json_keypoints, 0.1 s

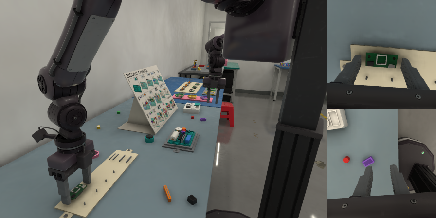R 289 -240 111, 0 0 -100, -94 -34 0, 30. L 316 520 23, 0 -1 -100, 34 -94 1, 70. Base. Camera -124 741 391, 57 -76 -31, -80 -61 3
{"right": {"points": [288.5, -239.4, 230.8, 312.1, -231.0, 110.8, 264.9, -248.3, 110.8]}, "left": {"points": [316.0, 521.1, 143.4, 331.7, 478.4, 23.7, 301.0, 562.5, 23.1]}, "base": [0.0, 0.0, 0.000]}

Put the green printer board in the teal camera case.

{"right": {"points": [288.7, -239.3, 230.8, 312.2, -230.9, 110.8, 265.0, -248.1, 110.8]}, "left": {"points": [315.8, 521.2, 143.7, 328.2, 488.0, 23.9, 304.4, 553.4, 23.5]}, "base": [0.1, -0.1, 0.000]}
